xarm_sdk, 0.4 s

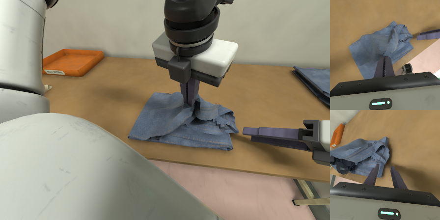R 444 -83 864, 17 69 -70, 35 -71 -61, 44. L 365 121 970, 31 -1 -95, -3 -100 0, 4. Base. Head 35 48. Camera 134 45 1184, 55 38 -74, 57 -82 0
right.set_servo_cartesian([444.0, -83.4, 864.4, -139.1, -21.5, 8.7])
right.set_gripper_position(292)
left.set_servo_cartesian([364.8, 121.0, 969.8, 179.9, -18.0, -1.9])
left.set_gripper_position(26)
base.move(0.0, 0.0, 0.0)
head.move(35.0, 47.9)

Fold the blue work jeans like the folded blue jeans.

right.set_servo_cartesian([431.7, -84.0, 881.3, -143.7, -29.8, 17.1])
left.set_servo_cartesian([364.8, 121.0, 970.0, 179.9, -18.1, -1.9])
left.set_gripper_position(0)
base.move(0.0, 0.1, 0.0)
